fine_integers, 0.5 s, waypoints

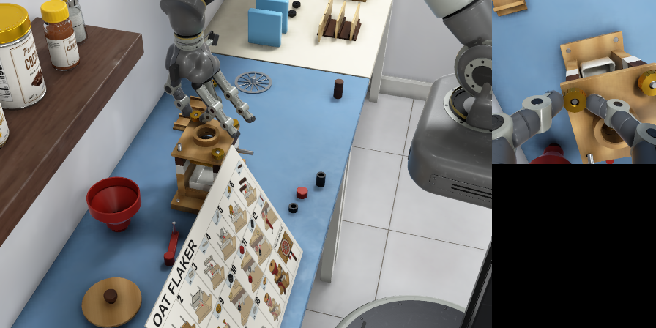R 649 29 173, -1 0 -100, -98 18 1, 23, tips 0 -23 176, 30 125 157, 0 23 178, -30 125 157. Base. Camera 89 1090 1098, 28 -68 -67, -93 -38 -1
64862,2869,17251,20074,-24059,-182,2272,0,-2327,17609,3034,12478,15696,0,2275,17845,-3034,12473,15700,0,0,0

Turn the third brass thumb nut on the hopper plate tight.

64847,2873,17234,20067,-24063,-184,386,0,30,16566,3034,11104,16804,0,-1535,15994,-3034,11117,16790,0,1,0
